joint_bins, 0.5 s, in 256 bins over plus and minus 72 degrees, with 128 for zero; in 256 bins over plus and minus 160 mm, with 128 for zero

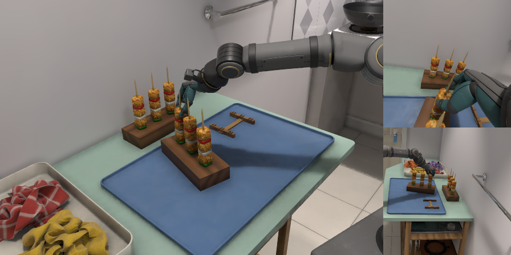R joints -161 -38 -115 82 -64 44 84, 590 258 143, 11 46 -88, 97 -23 0, 12, tips 13 22 104, 13 56 105, 6 38 53. Torso joints 384. Base. Camera -141 634 578, 75 -42 -51, -51 -86 -5

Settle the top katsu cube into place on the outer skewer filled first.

128 128 128 127 128 129 127 40 126 112 133 125 144 133 128 128 128 128 128 128 128
